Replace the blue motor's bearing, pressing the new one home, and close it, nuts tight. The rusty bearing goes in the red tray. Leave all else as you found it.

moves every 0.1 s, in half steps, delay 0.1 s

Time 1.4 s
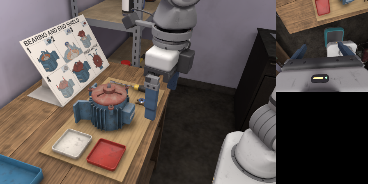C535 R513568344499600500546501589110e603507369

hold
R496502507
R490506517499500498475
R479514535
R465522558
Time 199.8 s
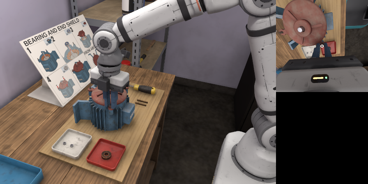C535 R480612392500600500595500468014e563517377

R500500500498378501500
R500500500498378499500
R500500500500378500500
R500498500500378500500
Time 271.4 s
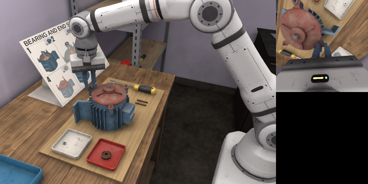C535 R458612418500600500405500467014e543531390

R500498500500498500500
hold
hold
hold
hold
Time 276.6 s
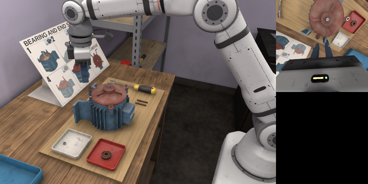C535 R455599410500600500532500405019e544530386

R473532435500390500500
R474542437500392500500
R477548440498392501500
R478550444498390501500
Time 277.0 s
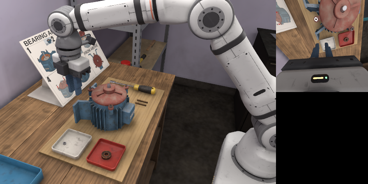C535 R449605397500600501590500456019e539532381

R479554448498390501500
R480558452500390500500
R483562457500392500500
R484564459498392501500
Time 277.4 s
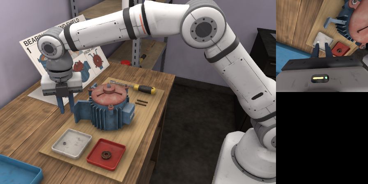C535 R445616386500600500594500533019e534537376

R486568466498396501500
R490570474498406501500
R495558483500436500500
R498542492500468500500
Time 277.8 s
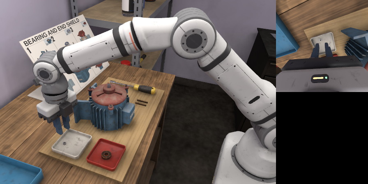C535 R442631379500600500547500588019e529542374

R499520498
R500506500500498500500
hold
hold
hold
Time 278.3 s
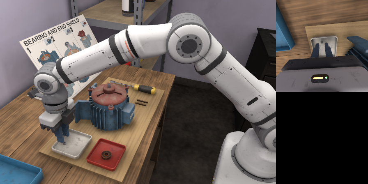C535 R441636378500600500534500594019e527544373

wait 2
R500508500
R500516500
R500528500
R498532501500502500500
R498524501
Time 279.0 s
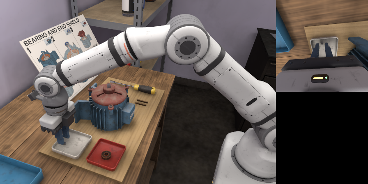C535 R441639378500600500534500594019e526545373

R500510500
R502502499
hold
hold
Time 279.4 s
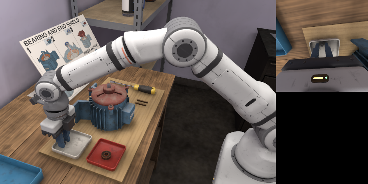C535 R441643378500600500535500594019e525547373

R500500500500500500481
hold
hold
hold
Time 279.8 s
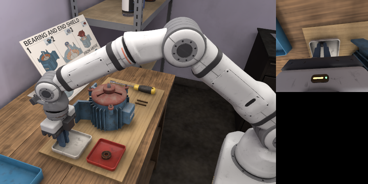C535 R441643378500600500535500594010e525547373

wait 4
R500486500500498500500
R501466502500490500500
R505436505500466500500
R509412508498438501500
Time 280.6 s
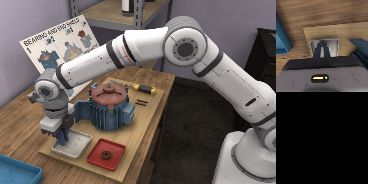C535 R441640378500600500532500595009e526546373

R520392517498414501500
R529384527500402500500
R542386538500398500500
R551394546499398498500
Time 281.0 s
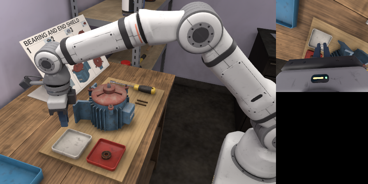C535 R445619381499600500477500597009e534537374

R562406555499398498500
R570418563500398500500
R579432571500398500500
R584444576500398500500
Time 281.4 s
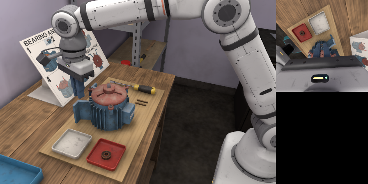C535 R457599392500600500417500556009e548526378

R587462579499396498500
R592480582499396498500
R592504582500396500500
R587524579500398500500
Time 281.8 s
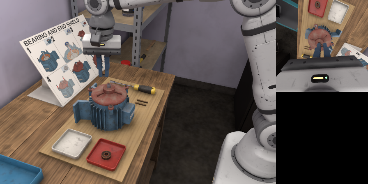C535 R476591408500600500401500486009e563517382

R570550563500404500500
R550566544500414500500
R527562523500442500500
R511542509502470499500
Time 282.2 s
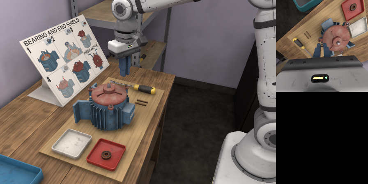C535 R491600422500600500432499426009e571514385

R502520501
R500506500
R500500500
hold
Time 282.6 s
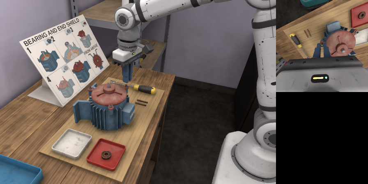C535 R492606423500600500443500418009e570515386

hold
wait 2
R498502501
R498506501
R497514503
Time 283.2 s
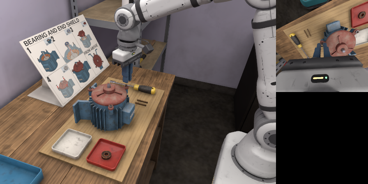C535 R492606423500600500443500418009e570515386

R497518503
R497518503
R498516501
R500510500
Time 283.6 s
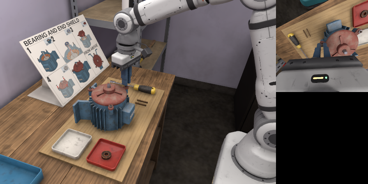C535 R491610424500600500443500418009e568516387

R500506500
hold
hold
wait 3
R500502500
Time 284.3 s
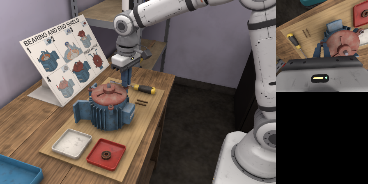C535 R491611424500600500443500418009e568516387

R500504500
R500504500
R500504500500504500500
R500504500500528500500
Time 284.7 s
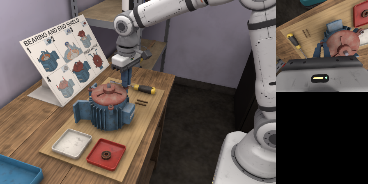C535 R491611424500600500442500418009e568516387

R500504500500558500500
R500504500500588500500
R500504500500608500500
R500504500500616500500
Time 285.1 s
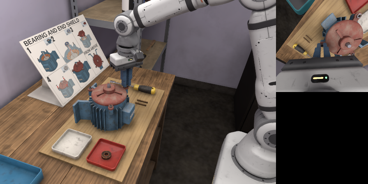C535 R491611424500600500412500453009e568516387

R500504500499618498500
R500504500499620498500
R500504500501620498500
R500504500501620498500
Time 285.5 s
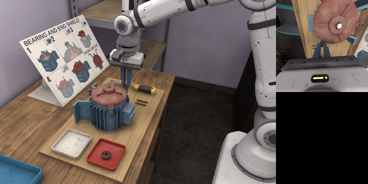C535 R491611424500600500406500535009e568516387

R500504500502620499500
R500504500500620500500
R500504500500620500500
R500504500499620498500
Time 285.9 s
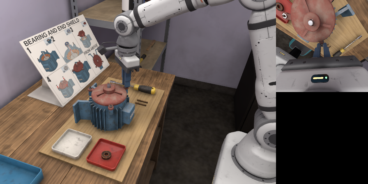C535 R491611424500600500465500594009e568516387

R500504500501620498500
R500504500502620499500
R500504500500620500500
R502504499500620500500
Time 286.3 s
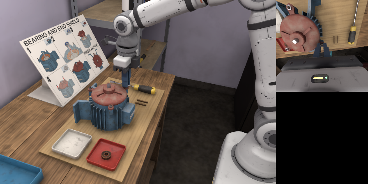C535 R491611424500600500548500588009e568516387

R500504500500620500500
R500504500502620499500
R500504500501620498500
R500504500499620498500
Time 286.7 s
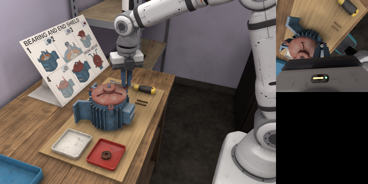C535 R491611424500600500598500521009e568516387

R500504500500620500500
R500504500502620499500
R500504500502620499500
R500504500502620499500
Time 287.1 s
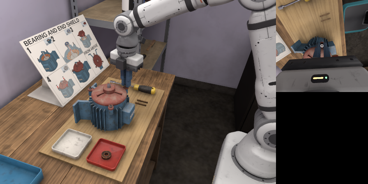C535 R491611424500600500580500440009e567516387

R500504500500620500500
R500504500500620500500
R500504500502614499500
R500504500502588499500
